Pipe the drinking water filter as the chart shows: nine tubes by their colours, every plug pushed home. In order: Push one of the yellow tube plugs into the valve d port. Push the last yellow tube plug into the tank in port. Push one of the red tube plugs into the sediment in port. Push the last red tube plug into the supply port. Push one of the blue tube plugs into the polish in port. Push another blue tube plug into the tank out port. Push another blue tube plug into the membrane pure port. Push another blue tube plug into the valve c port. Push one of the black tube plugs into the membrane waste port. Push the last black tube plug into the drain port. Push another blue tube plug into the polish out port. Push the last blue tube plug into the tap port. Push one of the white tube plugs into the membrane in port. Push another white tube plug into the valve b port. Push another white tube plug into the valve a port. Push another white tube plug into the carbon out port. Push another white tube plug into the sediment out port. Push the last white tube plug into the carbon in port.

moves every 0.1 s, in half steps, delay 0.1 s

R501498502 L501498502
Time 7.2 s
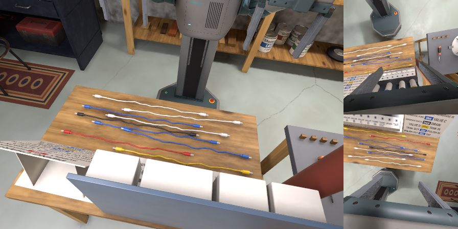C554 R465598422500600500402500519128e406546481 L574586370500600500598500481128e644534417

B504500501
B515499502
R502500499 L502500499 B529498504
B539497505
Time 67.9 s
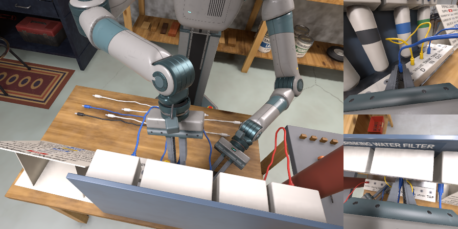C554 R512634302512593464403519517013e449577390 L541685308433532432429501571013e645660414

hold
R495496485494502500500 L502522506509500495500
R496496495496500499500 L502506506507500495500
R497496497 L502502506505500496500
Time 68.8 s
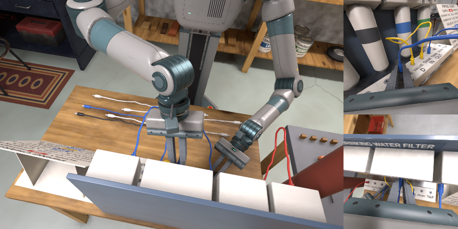C554 R512634302512592464403519517013e447577390 L541686308433532433429501571013e645661414

L502500506496500506500
L502500506496500506500e494510513
L502504506e491510510
L502510506501500497500
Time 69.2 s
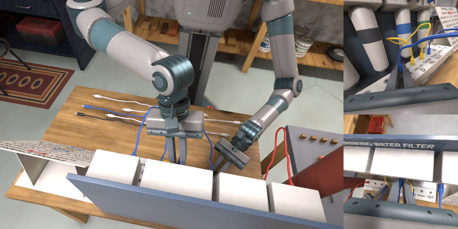C554 R512634302512592464403519517013e447577390 L541686308432528432429500571013e645662416

L502516506503500497500
L502522506505500496500
L502528506507500495500
L502526506
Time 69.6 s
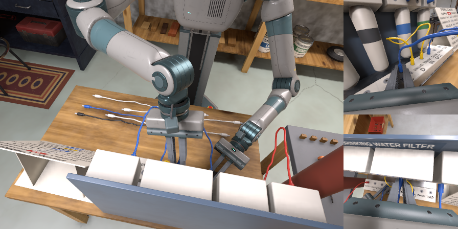C554 R512634302512592464403519517013e447577390 L541686308432528432429500570013e644663417

L502528506506500494500
hold
hold
R498496501500500500500 L501514504503500497500
R499498503502500499513 L499502503502500499513
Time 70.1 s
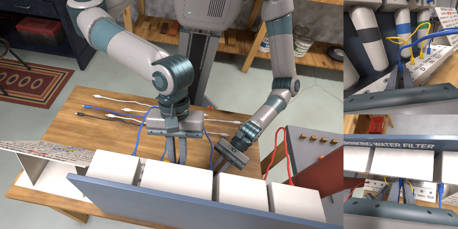C554 R512634302512592463403519517013e447577390 L541686308432527432429501570013e644663417

L498498501
L498496501502500499500
hold
R496494508 L500494506
